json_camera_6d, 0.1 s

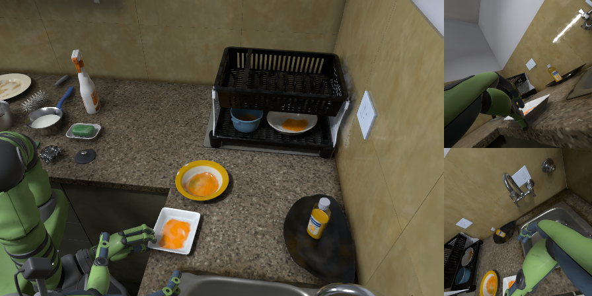R -141 189 552, 16 -27 95, 86 52 0, 118, tips 15 -28 141, 23 110 144, 6 110 144. L -210 274 924, 67 12 73, -49 81 31, 24, tips 15 -21 147, 23 -61 144, 6 -61 144. Camera 1714, 0 -73 -68
{"right": {"position": [-0.141, 0.189, 0.552], "rotation": [0.491, -0.812, -0.314, 0.856, 0.517, 0.001], "gripper": 0.118, "thumb": [0.015, -0.028, 0.141], "index": [0.023, 0.110, 0.144], "middle": [0.006, 0.110, 0.144]}, "left": {"position": [-0.210, 0.274, 0.924], "rotation": [0.557, 0.568, -0.606, -0.488, 0.814, 0.314], "gripper": 0.024, "thumb": [0.015, -0.021, 0.147], "index": [0.023, -0.061, 0.144], "middle": [0.006, -0.061, 0.144]}}

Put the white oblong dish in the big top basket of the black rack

{"right": {"position": [-0.141, 0.189, 0.552], "rotation": [0.491, -0.813, -0.313, 0.856, 0.517, 0.000], "gripper": 0.118, "thumb": [0.015, -0.028, 0.141], "index": [0.023, 0.110, 0.144], "middle": [0.006, 0.110, 0.144]}, "left": {"position": [-0.210, 0.277, 0.926], "rotation": [0.557, 0.568, -0.606, -0.489, 0.814, 0.313], "gripper": 0.016, "thumb": [0.015, -0.026, 0.147], "index": [0.023, -0.055, 0.144], "middle": [0.006, -0.056, 0.144]}}
